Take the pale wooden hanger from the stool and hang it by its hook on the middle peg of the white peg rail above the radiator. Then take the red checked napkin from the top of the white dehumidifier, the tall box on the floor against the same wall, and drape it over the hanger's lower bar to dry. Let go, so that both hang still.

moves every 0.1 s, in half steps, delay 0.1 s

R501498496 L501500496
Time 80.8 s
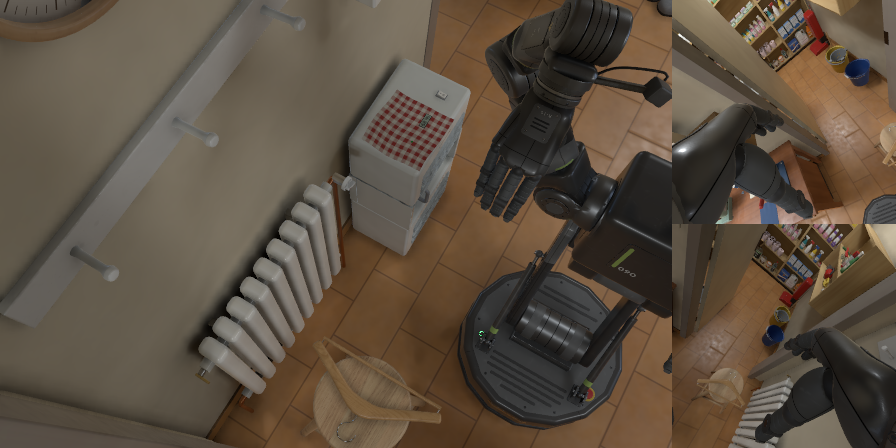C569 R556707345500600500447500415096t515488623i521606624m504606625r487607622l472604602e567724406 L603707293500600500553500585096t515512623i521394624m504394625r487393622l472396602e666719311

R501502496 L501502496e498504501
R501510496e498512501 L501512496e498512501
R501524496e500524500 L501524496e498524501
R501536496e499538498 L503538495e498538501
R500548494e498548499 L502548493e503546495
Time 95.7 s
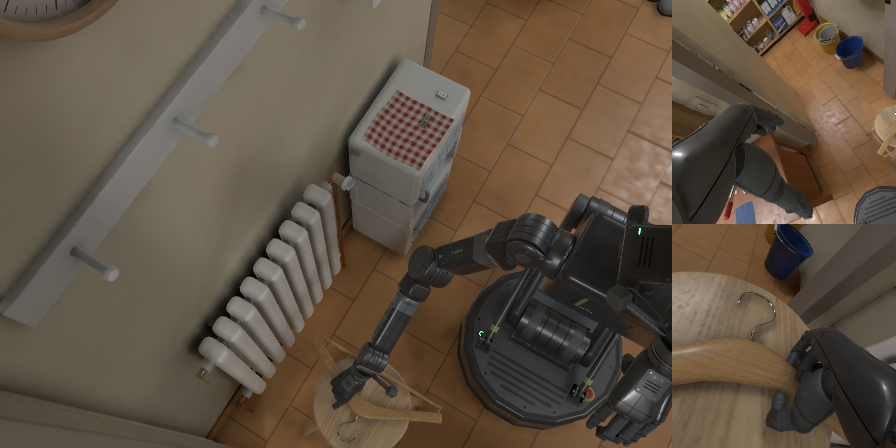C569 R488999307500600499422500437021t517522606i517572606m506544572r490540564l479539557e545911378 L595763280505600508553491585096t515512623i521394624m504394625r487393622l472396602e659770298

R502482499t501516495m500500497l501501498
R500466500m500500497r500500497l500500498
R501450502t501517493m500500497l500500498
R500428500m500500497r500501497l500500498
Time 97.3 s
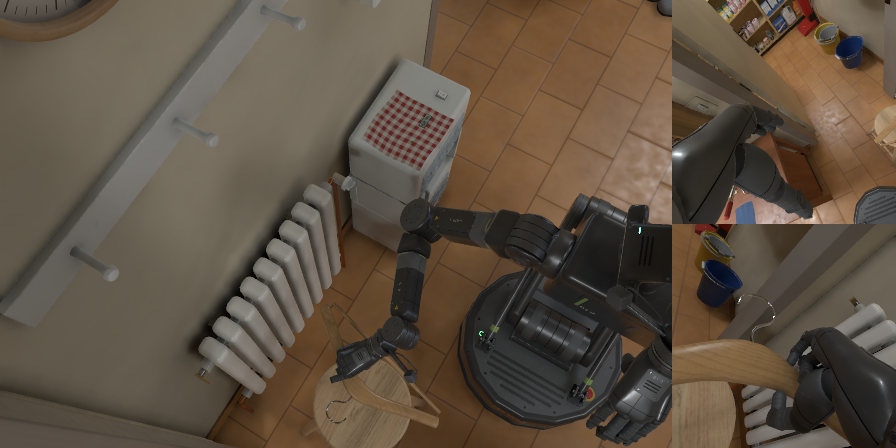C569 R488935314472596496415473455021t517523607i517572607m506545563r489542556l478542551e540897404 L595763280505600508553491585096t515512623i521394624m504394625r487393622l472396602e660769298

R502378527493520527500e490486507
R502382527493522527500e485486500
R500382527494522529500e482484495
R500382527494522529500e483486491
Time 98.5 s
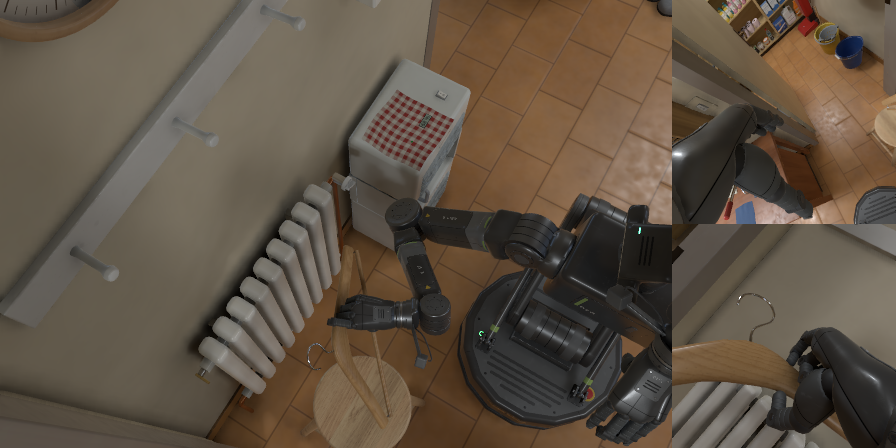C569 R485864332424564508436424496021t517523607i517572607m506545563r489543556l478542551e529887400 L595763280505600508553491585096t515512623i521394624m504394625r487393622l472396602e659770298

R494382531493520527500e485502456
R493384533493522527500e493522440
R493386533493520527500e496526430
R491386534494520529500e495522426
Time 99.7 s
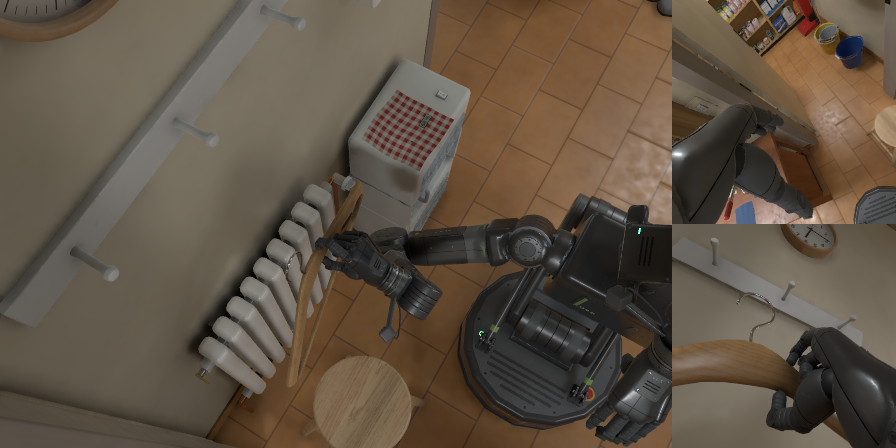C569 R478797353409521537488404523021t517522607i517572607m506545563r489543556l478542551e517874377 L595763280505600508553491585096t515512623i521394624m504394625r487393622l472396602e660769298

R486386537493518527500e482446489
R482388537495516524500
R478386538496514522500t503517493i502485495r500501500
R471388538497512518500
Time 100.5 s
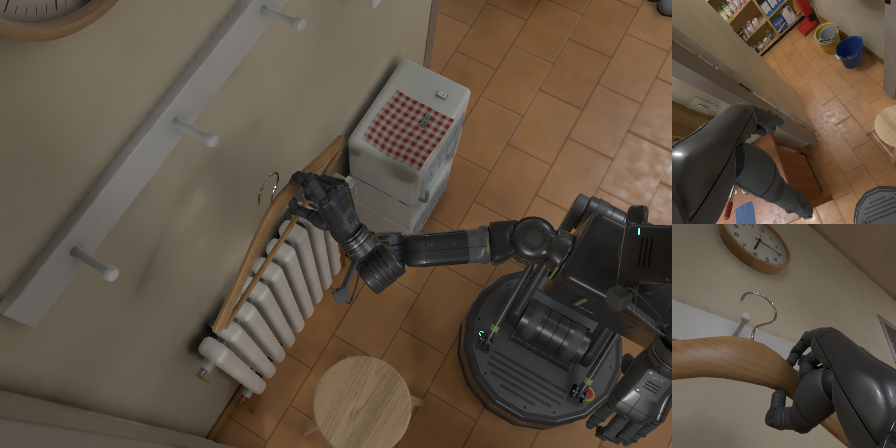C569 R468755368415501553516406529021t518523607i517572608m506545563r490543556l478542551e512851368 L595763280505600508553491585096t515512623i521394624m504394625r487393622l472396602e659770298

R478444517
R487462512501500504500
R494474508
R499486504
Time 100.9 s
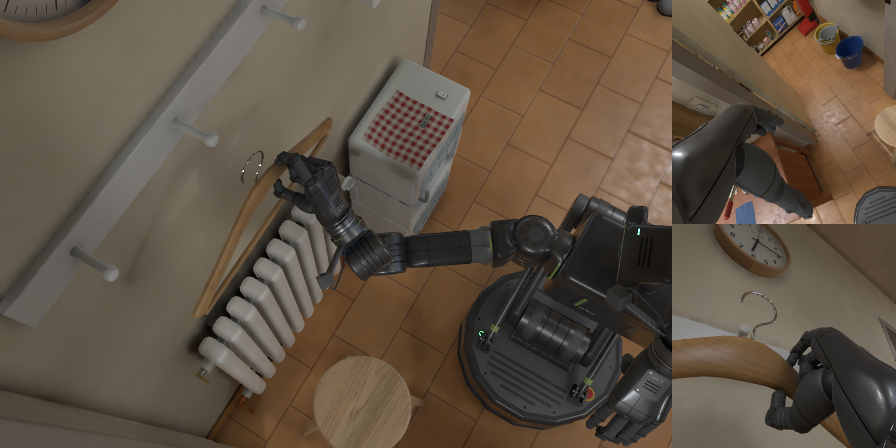C569 R463746371415500553518406528021t518523607i517572608m506545563r490543556l478542551e512843364 L595763280505600508553491585096t515512623i521394624m504394625r487393622l472396602e659770298

R502492501
hold
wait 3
R506496500
hold
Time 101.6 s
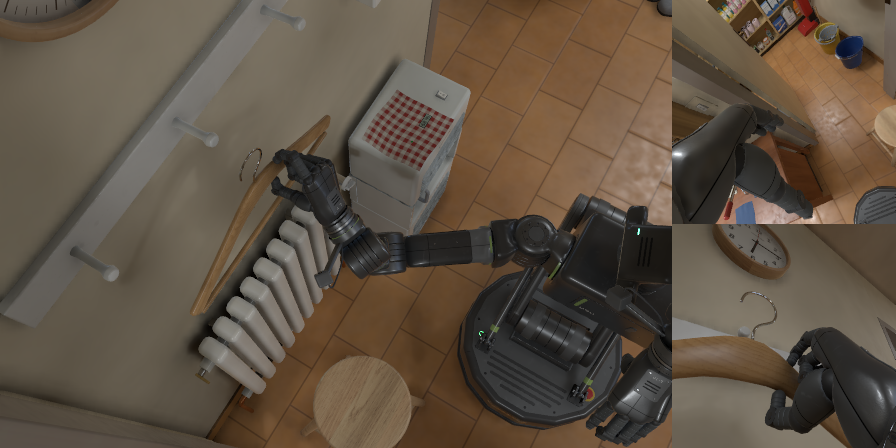C569 R463745371415499553518406528021t518523607i517572608m506545563r490543556l478542551e512842364 L595763280505600508553491585096t515512623i521394624m504394625r487393622l472396602e659770298

hold
R504498501
hold
hold
R500496506
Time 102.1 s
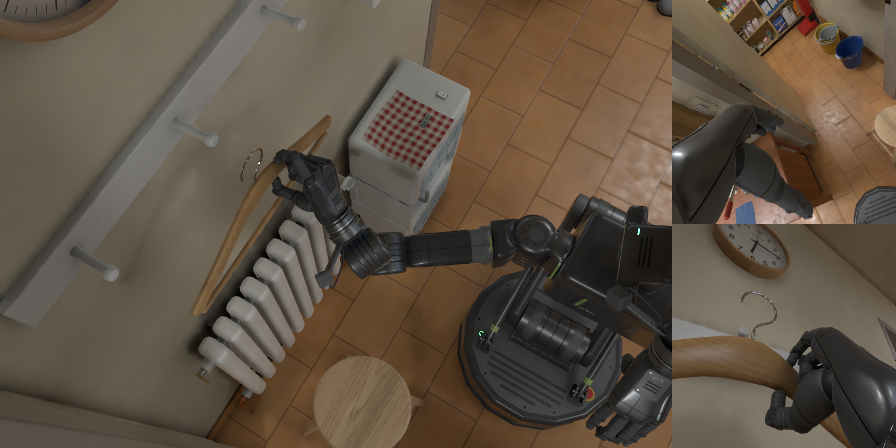C569 R463745371415499553518406528021t518523607i517572608m506545563r490543556l478542551e512842364 L595763280505600508553491585096t515512623i521394624m504394625r487393622l472396602e659770298

R495494510
R487494519499502498500
R478494525
R466494535501502496500
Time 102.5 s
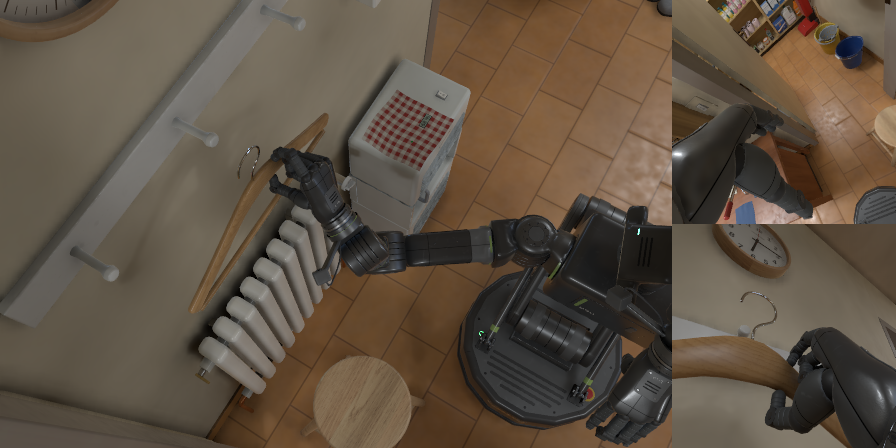C569 R462745373415500553518406528021t518523607i517572608m506545563r490543556l478542551e512842365 L595763280505600508553491585096t515512623i521394624m504394625r487393622l472396602e659770298

R459494539t500516493
R457494540501500498500
R459496537501500498500e500488527
R460496533e501490525
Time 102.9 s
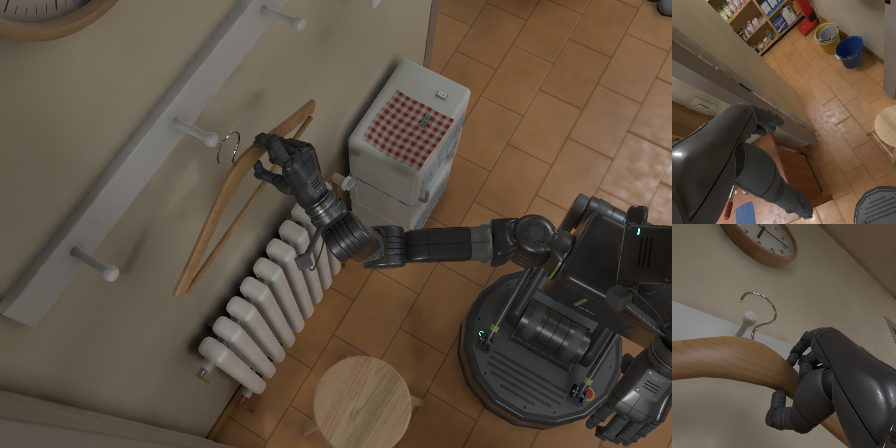C569 R454744380416501554516405527021t517523607i517572608m506545563r490543556l478542551e512840368 L595763280505600508553491585096t515512623i521394624m504394625r487393622l472396602e659770298

R462496528
R471502521
R479506514
R488512510
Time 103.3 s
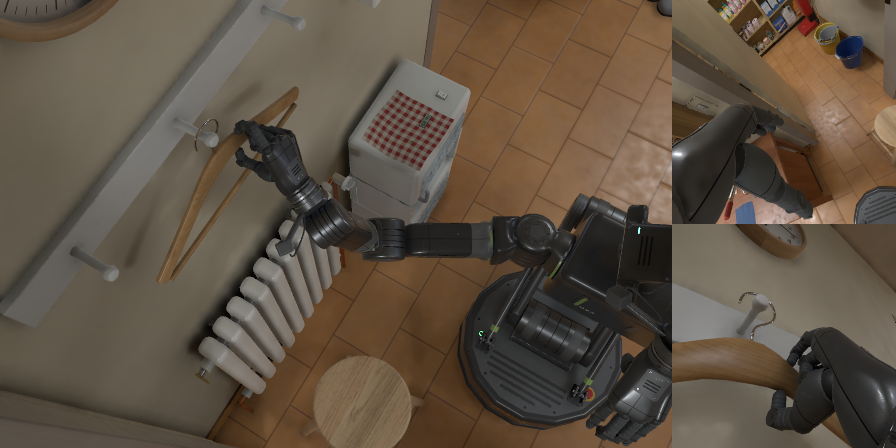C569 R446745385416502554515405527021t517523607i517572608m506545563r490543556l478542551e512838371 L595763280505600508553491584096t515512623i521394624m504394625r487393622l472396602e660769298

R495514504
R502514501
R504512501
R504508501
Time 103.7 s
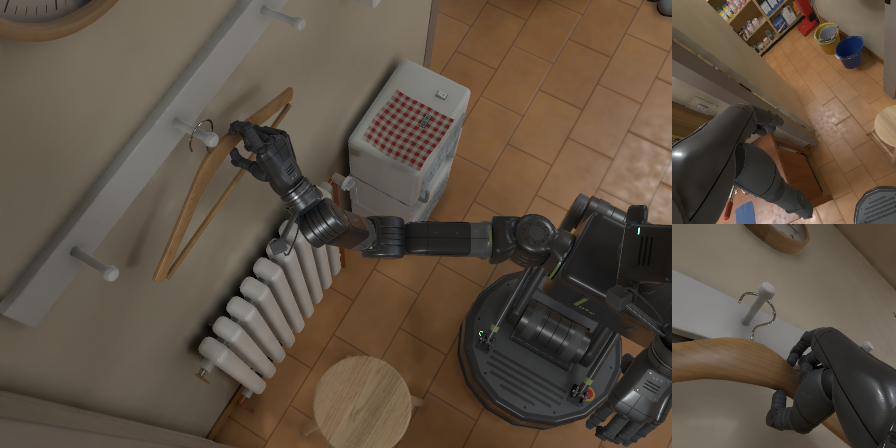C569 R444748387416502554515405527021t517523607i517572608m506545563r490543556l478542551e512840373 L595763280505600508553491585096t515512623i521394624m504394625r487393622l472396602e660770298

R504506501
hold
R504500501
hold
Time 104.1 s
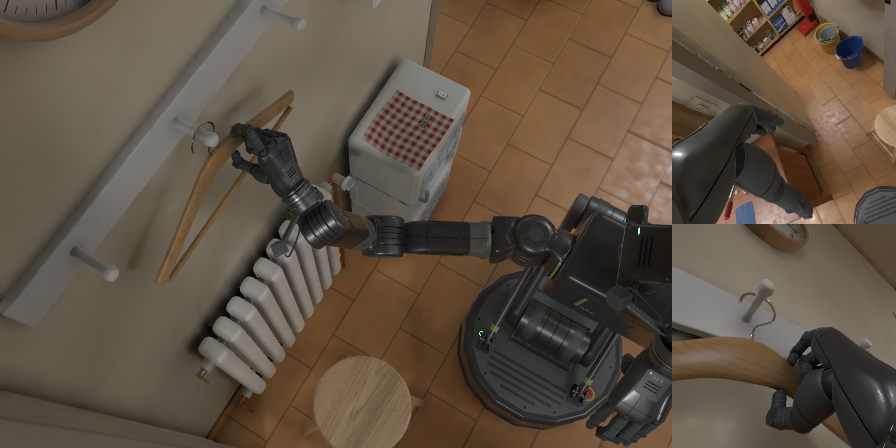C569 R444749386416502554515405527020t517523607i517572608m506545563r490543556l478542551e512842374 L595763280505600508553491585096t515512623i521394624m504394625r487393622l472396602e660769298

hold
R502496501
Ri503484493
hold
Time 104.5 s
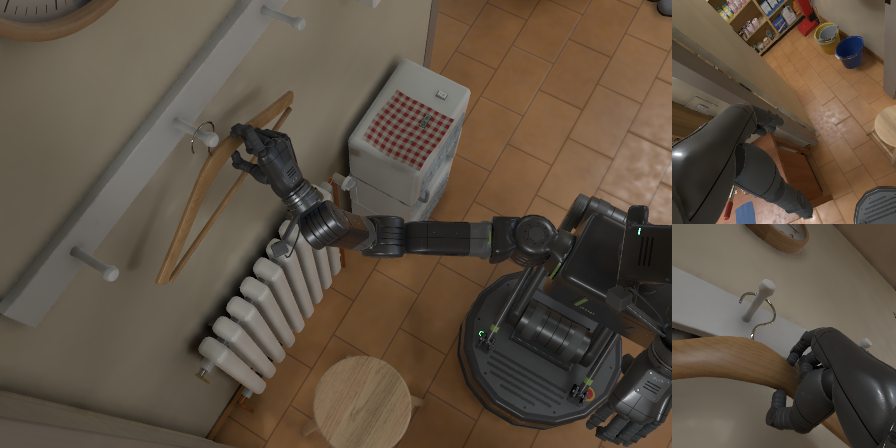C569 R444749386416502554515405527020t518523606i517572608m506545563r490543556l478542551e512842374 L595763280505600508553491585096t515512623i521394624m504394625r487393622l472396602e659770298

hold
Rt501514495i502485494
Rt500507498i500493498
R504498501t500499500i500500501
R504498501i500501500
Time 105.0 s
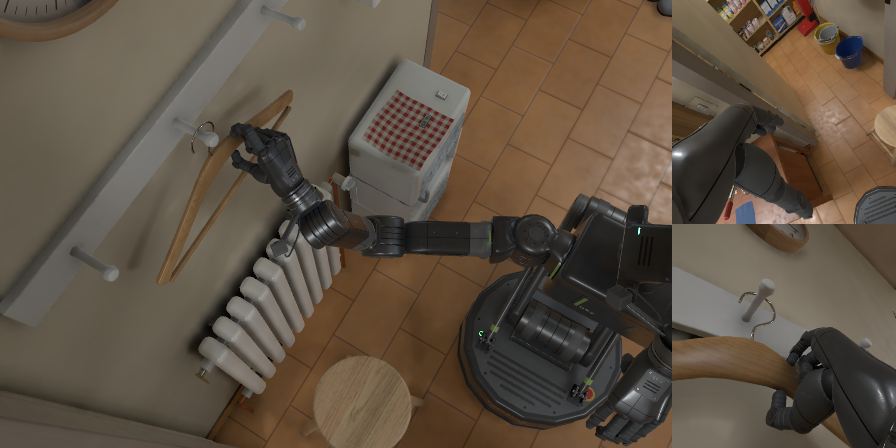C569 R444749387416502554515405527021t517523607i517572608m506545563r490543556l478542551e512842374 L595763280505600508553491584096t515512623i521394624m504394625r487393622l472396602e660770298

Rt500498500i500502500
Rt500498500i500502499
Rt499496500i500504500
Rt498492504i499508504m500499505r500498503l501498503
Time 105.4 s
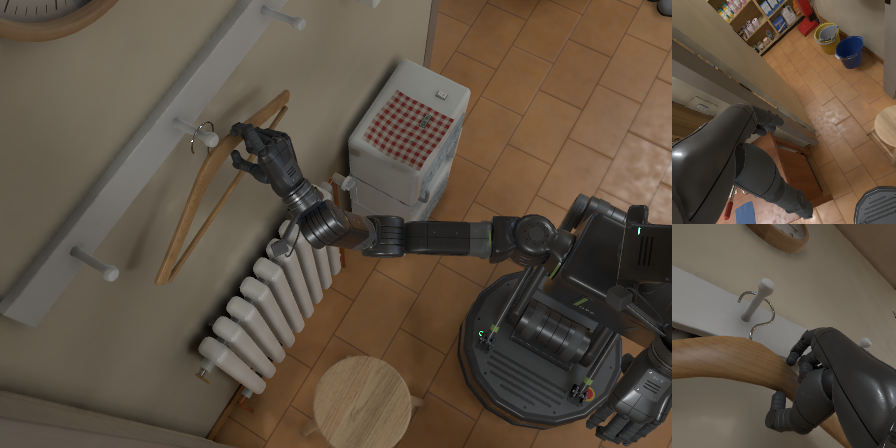C569 R444749387416502554515405527024t517521607i517574608m506545563r490543556l478542551e512842374 L595763280505600508553491585096t515512623i521394624m504394625r487393622l472396602e660770298

Rm500500506r500499503l500499503
Ri499504503m500500506r500498506l501498505
Rm500500506l500499503
R510498497m500499505l500500502
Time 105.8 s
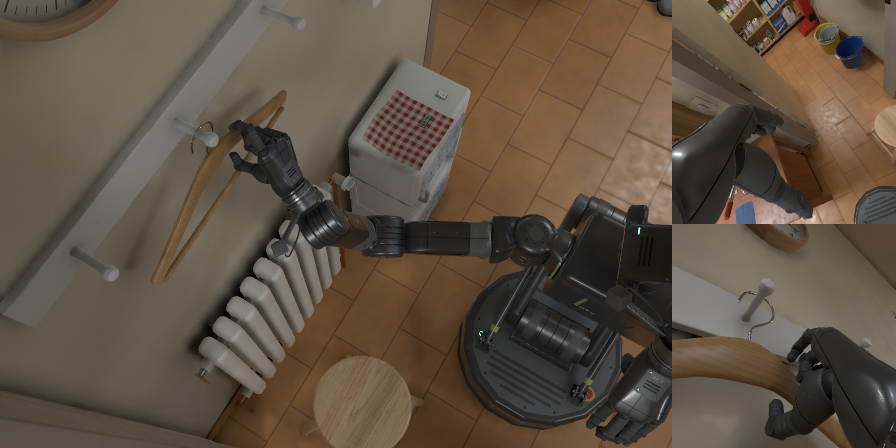C569 R444749387416502554515405527035t516513610i516582612m506545569r490542560l478540554e512842374 L595763280505600508553491585096t515512623i521394624m504394625r487393622l472396602e660770298

R516498491r500500502l500500502
R534498482r500500502
R549498469m500500501r500500502
R573500458r500500502l501500502
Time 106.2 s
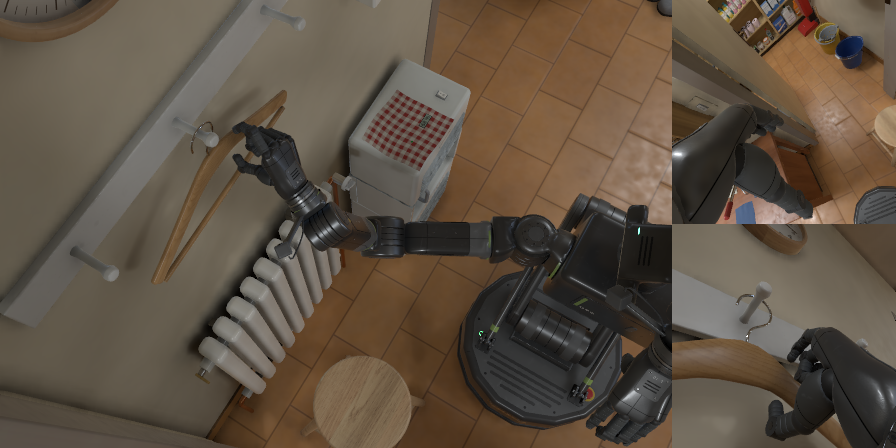C569 R446750385416502554515405527035t515513611i515582612m506544574r490541563l478540557e512843374 L595763280505600508553491585096t515512623i521394624m504394625r487393622l472396602e660770298

R592502450r500500502
R605512461498500494500e500516492
R610526476495500489500l500499501
R608544506492498481500
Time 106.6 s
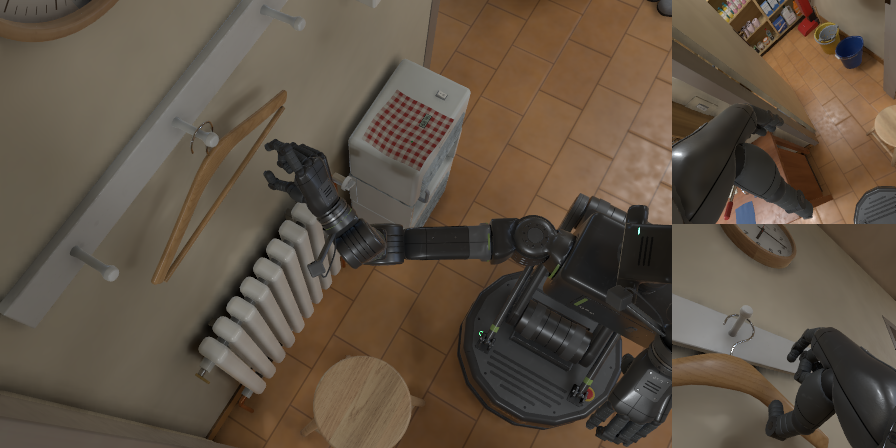C569 R459750378416502554515405527035t515513611i515582612m506544574r490541566l479540559e512846371 L595763280505600508553491585096t515512623i521394624m504394625r487393622l472396602e660770298

R596558530489496478500
R586566552488496474500
R578570560488498472500e503514530
R575572563487498470500e503510530
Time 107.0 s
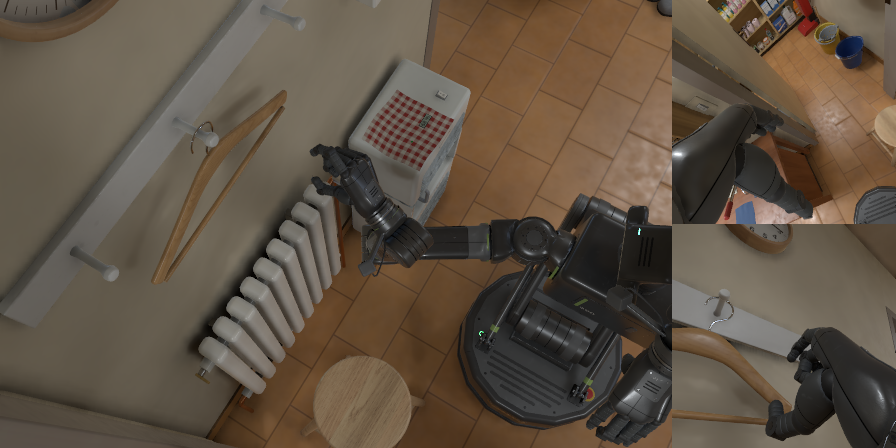C569 R480762380416517551501406533035t515513611i515582612m506544574r490541566l478539560e512850373 L595763280505600508553491585096t515512623i521394624m504394625r487393622l472396602e659770298

R571572565487496470500e502512506
R569572563488496472500e501516466
R567574566486496473500e500512435
R565576566485498471500e500498423
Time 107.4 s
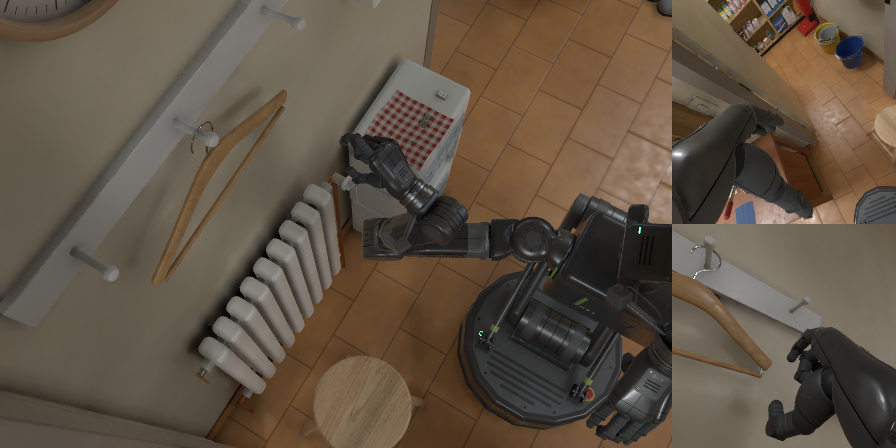C569 R494777393419536547483410540035t515513611i515582612m506544574r490541566l478539560e512853375 L595763280505600508553491585096t515512623i521394624m504394625r487393622l472396602e660769298

R564576569487498470500e503482424
R562576569487496470500e503466432
R560576570488496472500e505452440
R558578570488496472500e508438450
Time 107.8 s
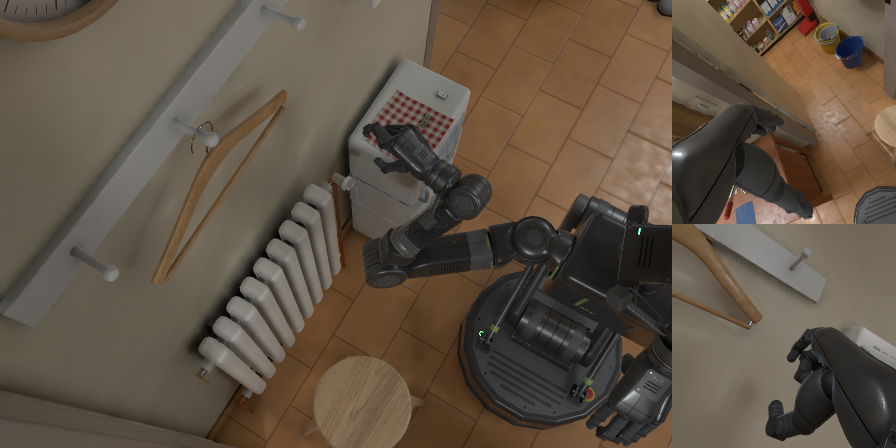C569 R505791404425552542468417546035t515513611i515582612m506544574r490541566l478539560e513850360 L595763280505600508553491585096t515512623i521394624m504394625r487393622l472396602e659770298

R558578570490498472500e508430464
R556578571490498472500e511418480
R554578572490496472500e513408494
R551580575488496472500e515404510
